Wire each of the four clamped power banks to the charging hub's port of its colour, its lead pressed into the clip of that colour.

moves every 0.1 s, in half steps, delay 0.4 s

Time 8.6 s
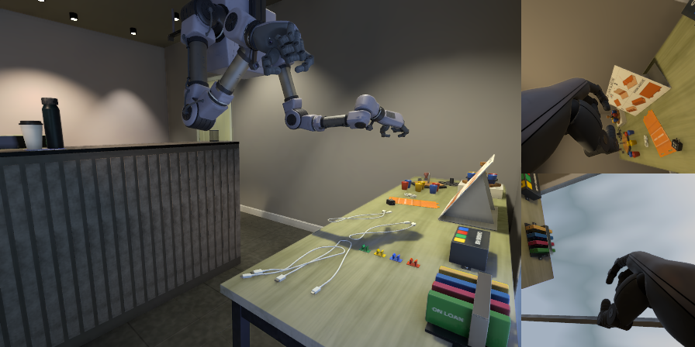C510 R515468392501573432597482483016t516525608i523568609m505544574r489540566l473538559e448487472 L648506545538566564409513540015t516475608i523432610m505456575r489460566l473462559e543486570

R502500499 B511524471
B517535457
B519538453
B517533460
B510521475
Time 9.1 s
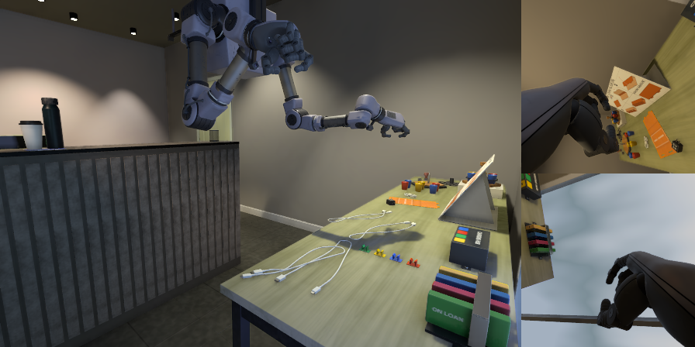C510 R514468391500573432597482481016t516525608i523568609m505544574r489540566l473538559e449487473 L649507543539566564410513542015t516475608i523432610m505456575r489460566l473462559e544486569

hold
hold
hold
hold
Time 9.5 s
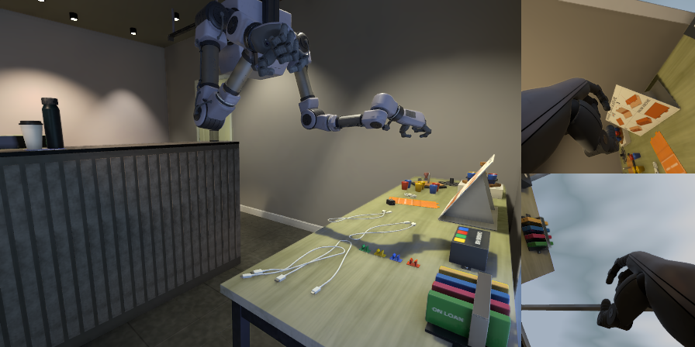C510 R511468394492573432593482469016t516525608i523568609m505544574r489540566l473538559e456487482 L664506527547566559416513553015t516475608i523432610m505456575r489460566l473462559e563486566

hold
hold
R500502500 L500502500
R500506500e500506500 L500506500e500506500
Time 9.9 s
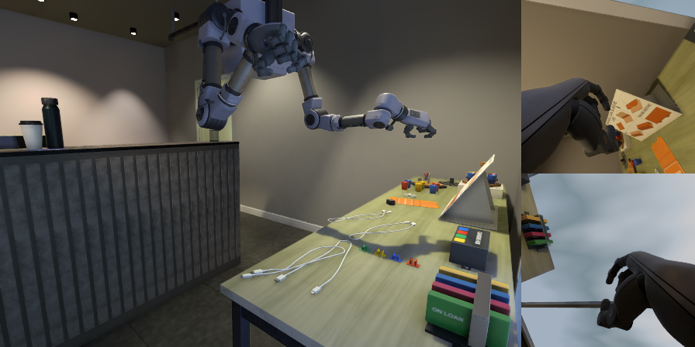C510 R510468394491573433593482468016t516525608i523568609m505544574r489540566l473538559e457487484 L666506525548566558417513554015t516475608i523432610m505456575r489460566l473462559e565486566

R500514500e500516500 L500514500e500516500
R500522500e502524499 L500522500e500524500
R500530500e500530500 L500530500e500532500
R500536500e500538500 L500536500e500538500
R500544500e498542501 L500544500e500542500
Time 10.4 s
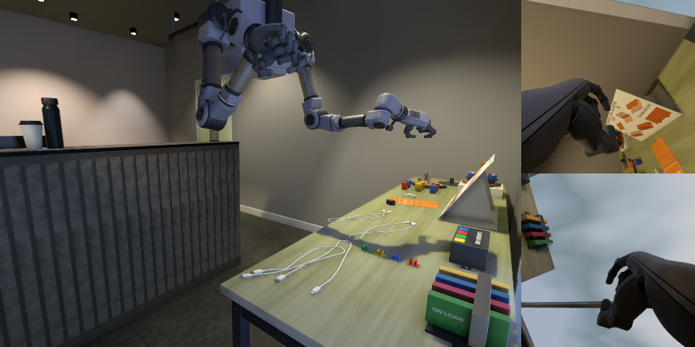C510 R510469394491573433593482468016t516525608i523568609m505544574r489540566l473538559e457487484 L666507525548566558417513554015t516475608i523432610m505456575r489460566l473462559e565486566

R500548500e498542504 L500548500e500542500
R500550500e496542505 L500550500e498542501
R500546500e498542504 L500546500e498542501
R500544500e500542500 L500544500e500542500
